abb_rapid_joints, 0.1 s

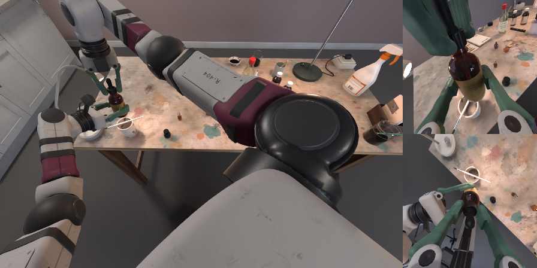R joints 79 17 25 -153 103 22, 605 -120 299, 0 15 -99, -27 -95 -14, 26. L joints 54 -8 51 60 -62 114, 606 -112 219, 25 -90 -36, -97 -25 -3, 43. Torso joints 880. Camera 100 -48 674, 38 -37 -85, -69 -72 0
T_ROB_R: MoveAbsJ [79.4,17.4,24.9,-153.3,103.1,22.1], vmax, fine, tool0;
T_ROB_R: g_MoveTo 26.3;
T_ROB_L: MoveAbsJ [54.1,-7.7,50.6,60.3,-62.4,114.1], vmax, fine, tool0;
T_ROB_L: g_MoveTo 43.1;
Set_torso [879.9];

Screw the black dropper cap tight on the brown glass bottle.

T_ROB_R: MoveAbsJ [79.3,17.3,25.2,-153.3,103.3,22.2], vmax, fine, tool0;
T_ROB_R: g_MoveTo 20.8;
T_ROB_L: MoveAbsJ [54.0,-7.8,50.8,60.1,-62.5,114.3], vmax, fine, tool0;
T_ROB_L: g_MoveTo 33.0;
